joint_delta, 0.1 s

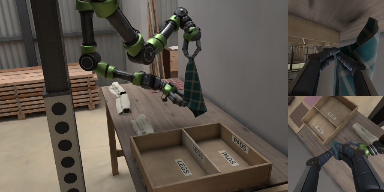R joints -34 33 87 -62 -115 -145, 545 -56 393, -22 -43 -87, -75 65 -13, 0, tips 0 -7 146, 12 6 147, -12 5 147. L joints -26 -9 86 -52 -10 -53, 512 -52 148, 44 -78 -44, 87 49 0, 0, tips 0 7 147, 12 -5 148, -12 -7 148. Torso joints 845. Base. Camera -19 -1272 685, 23 91 -35, 96 -26 -4

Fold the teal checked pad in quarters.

Rt500515493i500489494m500487494 Lt500485493i500512494m500511495 B500500500
